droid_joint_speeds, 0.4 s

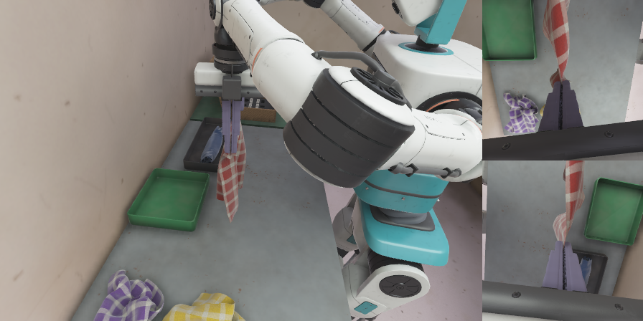R joints 125 13 -110 81 128 -82 -37, 462 -13 312, -1 9 -100, 99 14 0, 2. L joints 115 43 -93 101 -69 100 -16, 432 192 312, 0 0 -100, -97 -25 0, 2. Torso joints 389. Base. Camera 314 663 624, 16 -80 -58, -97 -22 4

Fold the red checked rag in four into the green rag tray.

[-0.01, 0.16, -0.03, 0.03, -0.05, -0.02, 0.01, 1.00, -0.06, -0.26, 0.01, -0.28, -0.05, -0.01, -0.17, 1.00, 0.000, -0.031, 0.000, 0.160]
